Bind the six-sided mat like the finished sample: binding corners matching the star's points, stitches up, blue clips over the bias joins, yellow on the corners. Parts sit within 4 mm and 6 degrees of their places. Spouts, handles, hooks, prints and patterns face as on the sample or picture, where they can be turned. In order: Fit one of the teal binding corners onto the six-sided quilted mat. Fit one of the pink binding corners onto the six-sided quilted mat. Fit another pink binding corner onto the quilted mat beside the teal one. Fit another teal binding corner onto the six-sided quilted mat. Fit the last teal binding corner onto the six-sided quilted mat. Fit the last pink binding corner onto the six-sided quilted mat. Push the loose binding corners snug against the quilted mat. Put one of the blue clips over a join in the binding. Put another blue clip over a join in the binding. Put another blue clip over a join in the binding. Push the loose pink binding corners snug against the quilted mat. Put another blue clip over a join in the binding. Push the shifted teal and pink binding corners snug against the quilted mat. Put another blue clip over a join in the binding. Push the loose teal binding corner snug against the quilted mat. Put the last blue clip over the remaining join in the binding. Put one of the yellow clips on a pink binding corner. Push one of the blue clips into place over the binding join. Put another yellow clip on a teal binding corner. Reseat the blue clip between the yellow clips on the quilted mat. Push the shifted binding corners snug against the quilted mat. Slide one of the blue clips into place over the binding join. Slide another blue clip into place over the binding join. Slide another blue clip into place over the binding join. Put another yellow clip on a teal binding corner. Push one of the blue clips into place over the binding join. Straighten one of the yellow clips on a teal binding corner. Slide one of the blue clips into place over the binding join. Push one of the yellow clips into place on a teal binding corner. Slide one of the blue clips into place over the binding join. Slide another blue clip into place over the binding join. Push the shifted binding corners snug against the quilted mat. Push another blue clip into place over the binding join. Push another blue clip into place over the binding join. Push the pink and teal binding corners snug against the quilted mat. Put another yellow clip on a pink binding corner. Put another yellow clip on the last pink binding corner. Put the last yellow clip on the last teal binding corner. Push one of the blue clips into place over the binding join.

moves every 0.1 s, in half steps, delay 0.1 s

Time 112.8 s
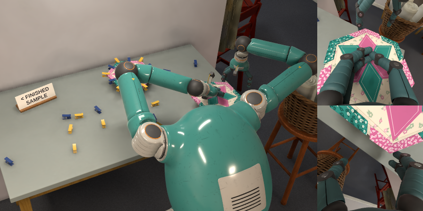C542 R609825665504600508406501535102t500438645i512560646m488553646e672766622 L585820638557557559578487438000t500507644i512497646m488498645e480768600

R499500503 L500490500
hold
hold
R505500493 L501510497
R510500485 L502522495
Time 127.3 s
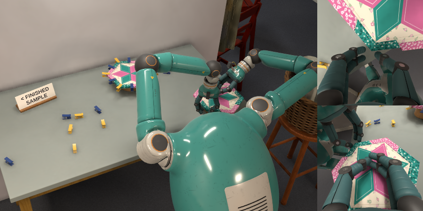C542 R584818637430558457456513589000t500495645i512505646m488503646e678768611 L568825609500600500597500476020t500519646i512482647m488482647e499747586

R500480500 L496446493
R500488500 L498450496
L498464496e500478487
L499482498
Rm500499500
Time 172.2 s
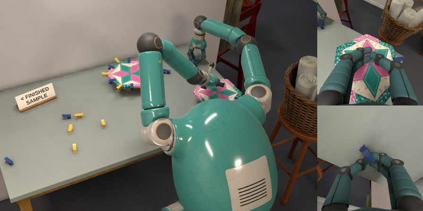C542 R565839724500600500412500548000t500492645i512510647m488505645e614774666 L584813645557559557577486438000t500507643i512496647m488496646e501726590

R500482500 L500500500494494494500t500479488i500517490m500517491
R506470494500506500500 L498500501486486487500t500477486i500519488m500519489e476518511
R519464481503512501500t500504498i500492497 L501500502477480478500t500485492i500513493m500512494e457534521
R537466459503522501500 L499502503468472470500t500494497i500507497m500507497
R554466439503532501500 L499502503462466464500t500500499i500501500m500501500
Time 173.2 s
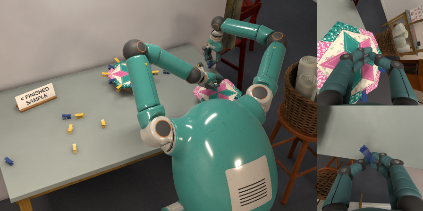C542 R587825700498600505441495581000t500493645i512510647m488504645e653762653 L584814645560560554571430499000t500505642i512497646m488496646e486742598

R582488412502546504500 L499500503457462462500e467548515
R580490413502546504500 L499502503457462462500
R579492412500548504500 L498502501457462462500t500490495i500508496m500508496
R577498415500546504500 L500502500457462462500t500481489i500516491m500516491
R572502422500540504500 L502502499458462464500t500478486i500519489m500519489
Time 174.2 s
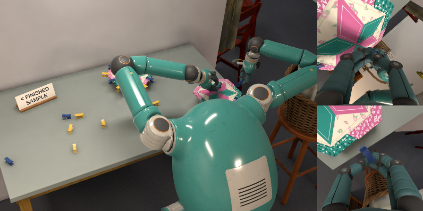C542 R618825663496599511504489599000t500493645i512510647m488504645e686770621 L584814645564560548488446584000t500503641i512498645m488498645e474766603

R493504495 L503502496454462466500
R499502498498500501500 L503502496454462466500
L502502499452462467500e493538504
L502502499452462467500t500490496i500508496m500508496
L502502499452460467500t500480489i500516491m500516491
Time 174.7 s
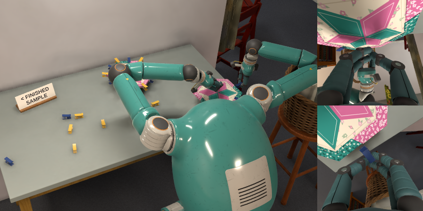C542 R617826662496599510503490599000t500493645i512510647m488504645e686770622 L584815645566560545447495585000t500508642i512496646m488496646e472777605

L502500499452460467500t500477486i500519489m500519489
L501502497453462468500t500486492i500513494m500513494
L501502497452462469500t500494497i500506497m500507497
L502502499452462469500t500501500i500501500m500501500
L502502499452462469500t500506503i500496502m500496502
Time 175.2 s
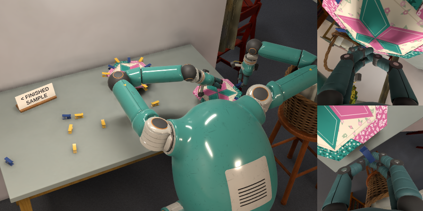C542 R617826662496599510503490599000t500493645i512510647m488504645e686770622 L585815644568560542428546552000t500502641i512499645m488499645e472788605

L502500499452462469500e502530499
L502500499450460470500t500505502
R500500500 L504502498450462470500
Rt500503499i500492497 L504504498450462470500t500503501
L502500499450462470500t500495498i500504498m500504498
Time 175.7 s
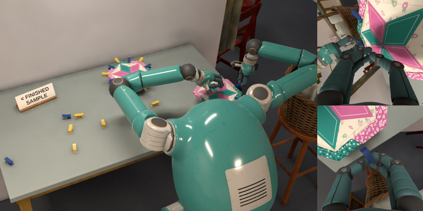C542 R617826662496599510503490599000t500493645i512510647m488504645e686770622 L585815644570560539436577497000t500507643i512496647m488496647e473797605

L501502497451462472500t500484492i500513493m500513493
L501502497449460473500t500476486i500520489m500520489
L502502499448462471500t500481489i500516491m500516491
L503502501448462471500t500490494i500510495m500510495
L502504499449462473500t500497498i500504498m500504498e507524496
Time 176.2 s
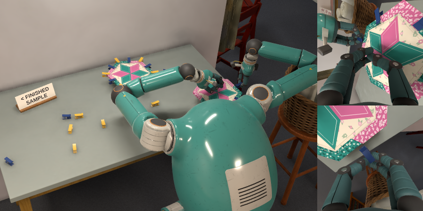C542 R617826662496599510503490599000t500492645i512509647m488504645e686770622 L586816644573559536468575442000t500501640i512500645m488500645e475807605

L504502498450462475500t500503502i500499501m500499501
L502502499447462474500t500506503i500496502m500496502
L502504499447462474500t500505502
L502504499448462476500
L502502499446462477500
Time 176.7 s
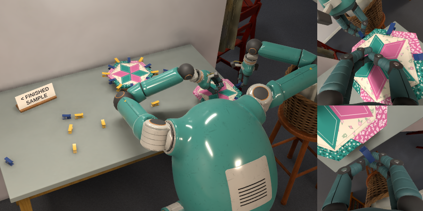C542 R617826662496599510503490599000t500492645i512509647m488504645e686769622 L586816643574558533509540409000t500505642i512496647m488496646e478814604

L502502499448464476500
L502504499449464477500t500490496i500509496m500508496
L502508499457470480500t500480489i500517491m500516491
L502518499467478486500t500477486i500519489m500519489
L500526500482486492500t500485491i500513492m500513493
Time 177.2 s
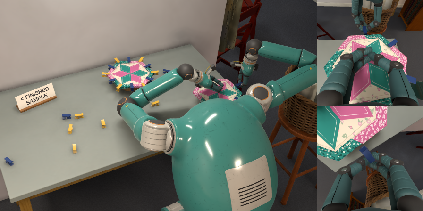C542 R617826662496599510503490599000t500492645i512509647m488504645e686769622 L587817643576558530539496408000t500503642i512498646m488498645e481820602

L500530500t500494496i500507496m500507496
L502530499t500500499i500501500m500502500
L501532497t500506502i500497501m500496502
L501534497497502504500i500497501
Lt500504502i500497501m500495503
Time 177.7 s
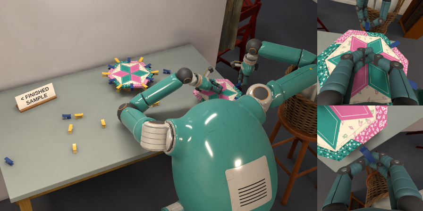C542 R616826662496599510503490599000t500492645i512509647m488504645e686769622 L587821643577555531545488411000t500505641i512498646m488500643e481825600

L501534497
Lm500494504
Lt500503501
Li500501500
hold
R500500504 Lm500493504
hold
Lt500502501
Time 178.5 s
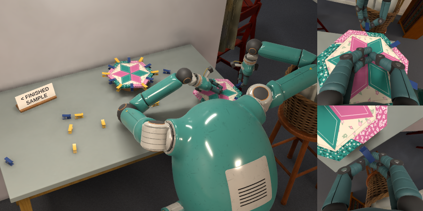C542 R616826662496599510503490599000t500492645i512509647m488504645e686769622 L587821643577555531544488411000t500507642i512496646m488500643e481825600

Li500501500
Lt500503501i500501499
R498500501
R495498498501500502500 Li500501499
R491498496502500504500 Lm500492504
R487498493
R484500491
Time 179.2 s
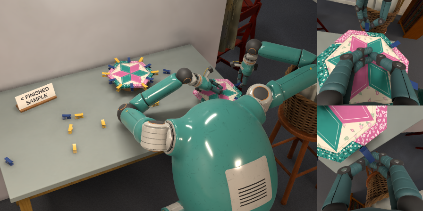C542 R615825661495599511504489599000t500492645i512509647m488504645e686769622 L587821643577555531544488411000t500509642i512498646m488500642e481825600

R478500489 Li500501500
R475498488
R475498488 Lm500493505
R475500487
R480500488
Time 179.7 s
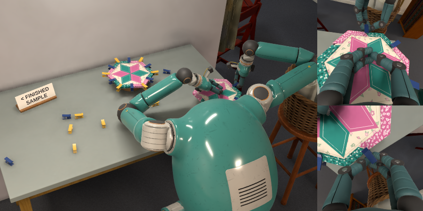C542 R610825658495599512504489599000t500494645i512514649m488505645e683768626 L586822643577556531544488411000t500510643i512498646m488502641e481825600

Lt500499500
hold
hold
hold
hold
R491502496 L504534498
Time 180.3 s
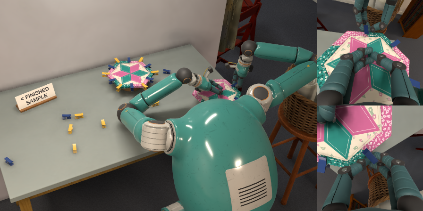C542 R609825658495599511504489599000t500494645i512513649m488505645e683768626 L586822643577556530544487411000t500510643i512498646m488503640e481825600

R487502493t500503499i500484493m500496499 L504536498
R484500491i500485493m500495498 L503536496
R481500490t500506497i500487495m500496498 Lm500489507
L504536498
R488502495 Lt500499499
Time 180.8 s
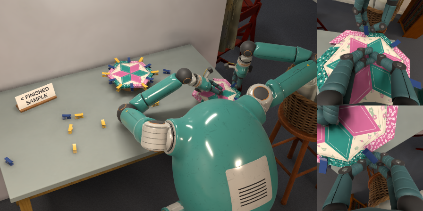C542 R607825656495599511504489599000t500495644i512514648m488504645e682767628 L586822643577556530544487411000t500511643i512498646m488506638e481825600

hold
Rt500504498
L501534502m500486509
hold
Lm500485509
hold
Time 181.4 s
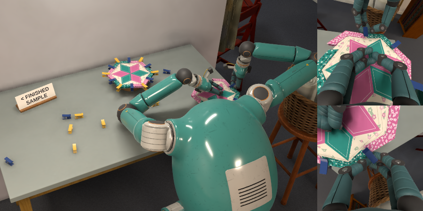C542 R607825656495599511504489599000t500496644i512514648m488504645e682767628 L587822643577556530544487411000t500512643i512498646m488507638e481825600

hold
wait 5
Lt500499500
Lm500484509
hold
hold
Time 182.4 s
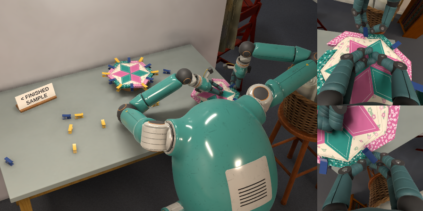C542 R606825656495599511504489599000t500495644i512513648m488504645e682767628 L587822643577556530544487411000t500513643i512498646m488507638e481825600

hold
hold
hold
hold
hold
hold
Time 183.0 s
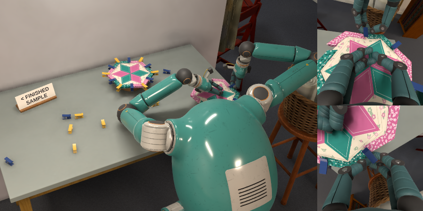C542 R606825656495599511504489599000t500495644i512513648m488504645e682767628 L587822643577556530544487411000t500513643i512498646m488507637e481825600

hold
hold
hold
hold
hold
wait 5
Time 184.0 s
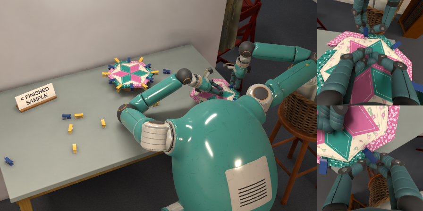C542 R606825656495599511504489599000t500495644i512513648m488504645e682767628 L587822643577556530544487411000t500513644i512498646m488508637e481825600

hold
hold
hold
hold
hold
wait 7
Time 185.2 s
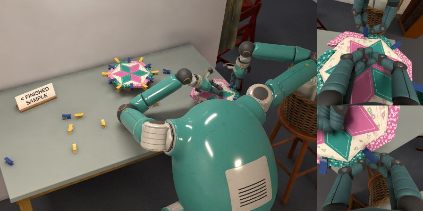C542 R606825656495599511504489599000t500495644i512513648m488504645e682767628 L587822643577556530544487411000t500513644i512498646m488508637e481825600

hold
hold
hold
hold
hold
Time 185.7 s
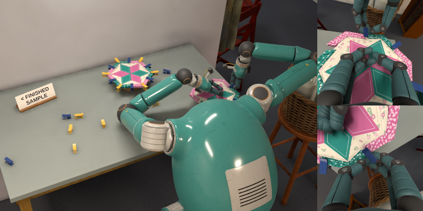C542 R606825656495599511504489599000t500495644i512513648m488504645e682767628 L587822643577556530544487411000t500513644i512498646m488508637e481825600

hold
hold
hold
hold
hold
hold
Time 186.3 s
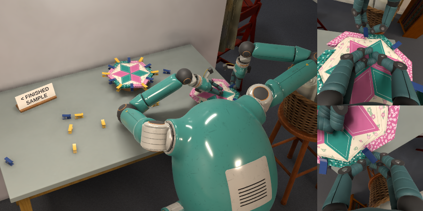C542 R606825656495599511504489599000t500495644i512513648m488504645e682767628 L587822643577556530544487411000t500513644i512498646m488508637e481825600

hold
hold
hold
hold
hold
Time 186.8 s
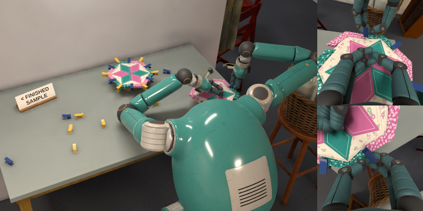C542 R606825656495599511504489599000t500495644i512513648m488504645e682767628 L587822643577556530544487411000t500513644i512498646m488508637e481825600

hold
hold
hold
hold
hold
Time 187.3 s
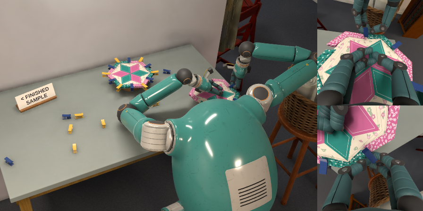C542 R606825656495599511504489599000t500495644i512513648m488504645e682767628 L587822643577556530544487411000t500513644i512498646m488508637e481825600

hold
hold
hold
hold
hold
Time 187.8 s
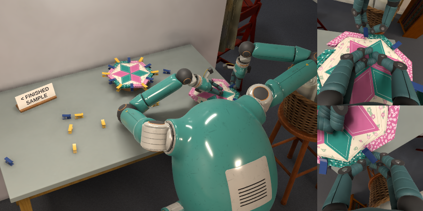C542 R606825656494599511503489599000t500495644i512513648m488503645e682767628 L587822643577556530544487411000t500513644i512498646m488508637e481825600

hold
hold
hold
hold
Rt500503499i500490496m500499500
